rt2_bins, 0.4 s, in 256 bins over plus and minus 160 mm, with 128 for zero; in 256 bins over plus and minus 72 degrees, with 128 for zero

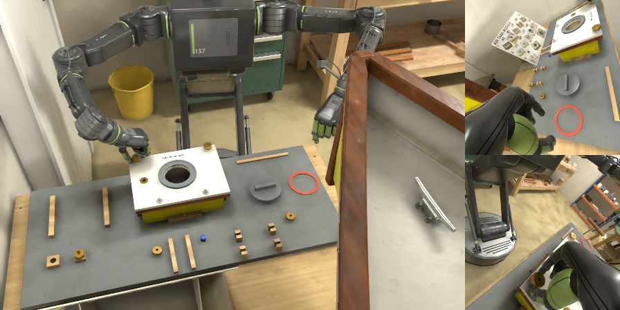R 484 -259 133, -1 1 -100, -49 87 1, 12, tips 15 27 124, 15 65 126, 7 44 74, -10 40 66, -21 39 60. L 498 296 190, 1 0 -100, -68 73 -1, 22, tips 15 -21 124, 15 -73 125, 7 -43 74, -10 -40 66, -21 -39 60. Base. Camera 1475 -73 1095, -71 7 -70, 9 100 1

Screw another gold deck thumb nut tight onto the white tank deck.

0 129 128 128 128 127 112 255 129 134 127 130 121 126 128 127 125 128 128 125 128 128 126 128 128 128 128 128 128 197 128 128 128 128 128 128 128 128 128 128 128 128 128 128 128 128 128 128
